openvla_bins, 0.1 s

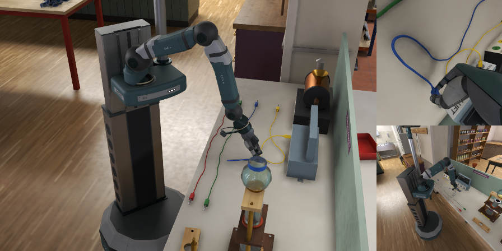R 305 147 1849, 33 89 -32, 49 13 86, 5, tips 16 32 124, 16 58 125, 7 45 63. Base. Camera 1970, -2 -84 -54

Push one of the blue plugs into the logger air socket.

139 127 133 124 113 125 0 129 130 128 129 127 128 128 128 128 128 128 128
